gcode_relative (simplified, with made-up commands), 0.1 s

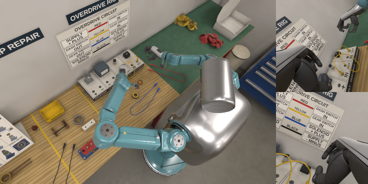R 590 -138 199, 56 31 -77, 83 -12 55, 13, tips 17 27 106, 17 66 108, 6 44 74. L 535 130 261, 28 -16 -95, -72 61 -32, 13, tips 18 -28 107, 17 -67 108, 6 -44 74. Base. Camera 76 513 1141, 30 -37 -88, -67 -73 8

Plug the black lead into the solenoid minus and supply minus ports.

T1 G91 G1 X-3.7 Y-0.2 Z4.3 A-2.8 B0.6 C2.9 S12.3
T2 G91 G1 X0.0 Y0.0 Z0.0 A0.0 B0.0 C0.0 S12.0
